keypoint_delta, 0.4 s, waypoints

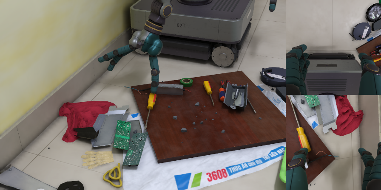R -73 852 1555, -41 89 -20, -86 -31 40, 202, tips 0 -120 232, 37 164 206, 0 117 234, -37 164 206. L 683 625 1958, 0 100 0, -39 0 -92, 202, tips 0 120 232, 37 -117 234, 0 -117 234, -37 -117 234. Camera 963, -1 52 85, 100 3 0

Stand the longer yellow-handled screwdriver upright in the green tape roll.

R508477496507499504502506498t500500500i500500500m500500500r500500500 L500500500500499500500500500
